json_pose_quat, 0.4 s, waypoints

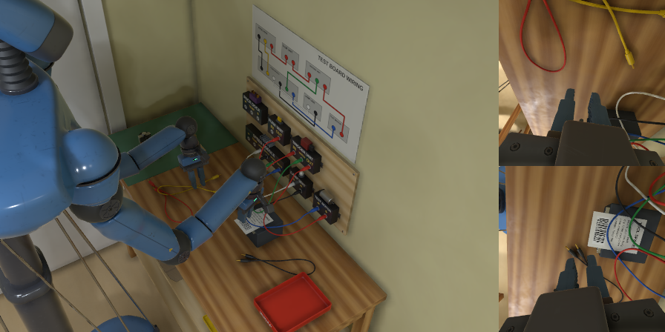R 536 -78 182, -5 15 -99, 94 34 0, 17. L 508 191 119, -2 -29 -96, 100 -7 0, 22. Base. Camera -58 -1029 1437, 40 62 -68, 84 -54 0
{"right": {"position": [0.536, -0.078, 0.182], "rotation": [0.063, -0.571, -0.818, -0.045], "gripper": 0.017}, "left": {"position": [0.508, 0.191, 0.119], "rotation": [0.101, 0.724, 0.674, -0.109], "gripper": 0.022}, "base": [0.000, 0.000, 0.000]}

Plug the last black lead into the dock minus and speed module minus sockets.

{"right": {"position": [0.506, -0.103, 0.128], "rotation": [0.015, -0.360, -0.933, -0.005]}}
